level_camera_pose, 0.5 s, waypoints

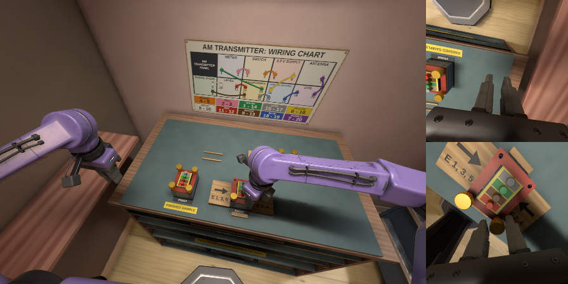R 135 554 239, 0 100 0, 74 0 67, 30. L -310 462 270, 0 100 0, -98 0 19, 17. Base. Head 5 48. Camera 663, 0 74 67, 100 0 0
R534639310500600500574500567030 L423615317500600500402500519017 B500500500 E500500

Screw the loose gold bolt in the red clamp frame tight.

R534639310500600500554500584000
